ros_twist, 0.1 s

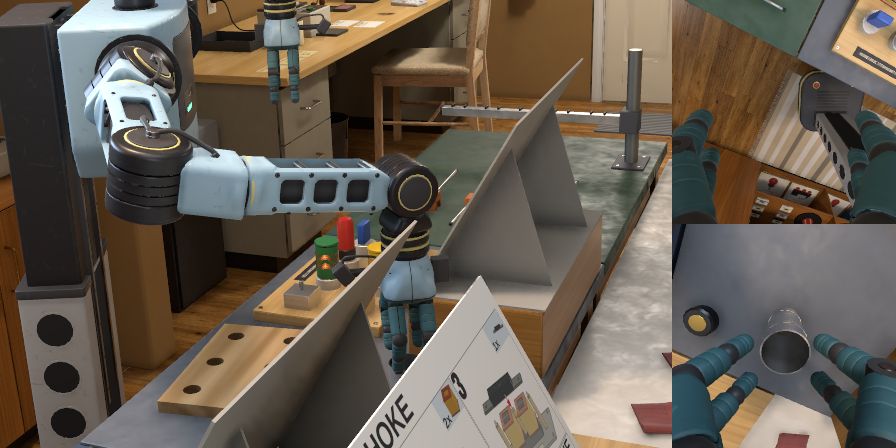R 432 -437 116, 0 0 -100, -9 100 0, 48, tips 19 -32 131, 19 32 131, -19 32 131, -19 -32 131. L 272 334 285, 0 0 -100, 0 -100 0, 112, tips 19 66 131, 19 -66 131, -19 -66 131, -19 66 131. Base. Camera 343 -1697 754, 0 94 -34, 100 -2 -5

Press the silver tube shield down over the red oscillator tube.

right_twist: {linear: {x: 0.001, y: 0.003, z: -0.060}, angular: {x: 0.00, y: 0.00, z: 0.00}}
right_gripper: {position: 0.048}
right_thumb: {thumb_x: 0.000, thumb_y: 0.000, thumb_z: 0.000}
right_index: {index_x: 0.000, index_y: 0.000, index_z: 0.000}
right_middle: {middle_x: 0.000, middle_y: 0.000, middle_z: 0.000}
right_ring: {ring_x: 0.000, ring_y: 0.000, ring_z: 0.000}
left_twist: {linear: {x: 0.000, y: 0.000, z: 0.000}, angular: {x: 0.00, y: 0.00, z: 0.00}}
left_gripper: {position: 0.112}
left_thumb: {thumb_x: 0.000, thumb_y: 0.000, thumb_z: 0.000}
left_index: {index_x: 0.000, index_y: 0.000, index_z: 0.000}
left_middle: {middle_x: 0.000, middle_y: 0.000, middle_z: 0.000}
left_ring: {ring_x: 0.000, ring_y: 0.000, ring_z: 0.000}
cmd_vel: {linear: {x: 0.000, y: 0.000}, angular: {z: 0.00}}
